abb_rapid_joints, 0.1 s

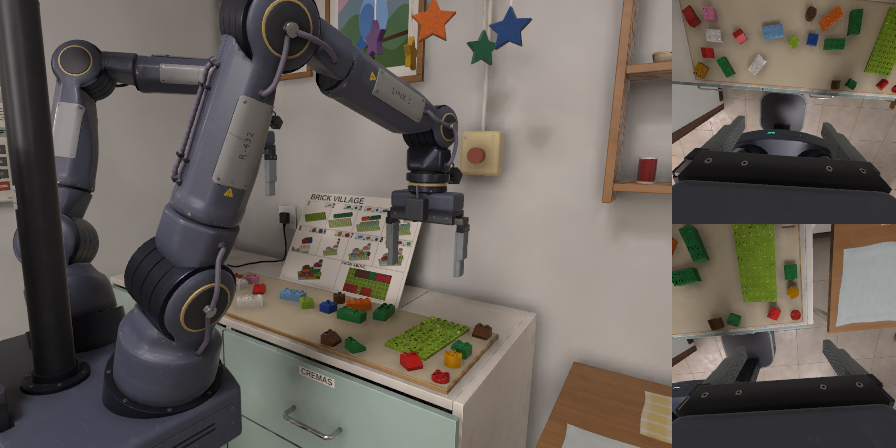R joints 2 10 -16 95 -18 71 -12, 406 -380 214, 0 0 -100, 0 -100 0, 110. L joints -41 21 0 85 -15 88 44, 377 19 319, 0 0 -100, 0 -100 0, 110. Torso joints 537. Base. Camera -246 -697 400, 78 60 -17, 61 -79 0
T_ROB_R: MoveAbsJ [2.0,9.6,-15.5,94.6,-17.5,70.9,-12.2], vmax, fine, tool0;
T_ROB_R: g_MoveTo 110.0;
T_ROB_L: MoveAbsJ [-41.4,20.7,0.2,84.5,-14.9,88.5,43.7], vmax, fine, tool0;
T_ROB_L: g_MoveTo 110.0;
Set_torso [536.6];
Set_base [0.0,0.0,0.0];

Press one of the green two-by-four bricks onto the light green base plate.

T_ROB_R: MoveAbsJ [1.9,9.5,-15.5,94.7,-17.5,70.9,-12.1], vmax, fine, tool0;
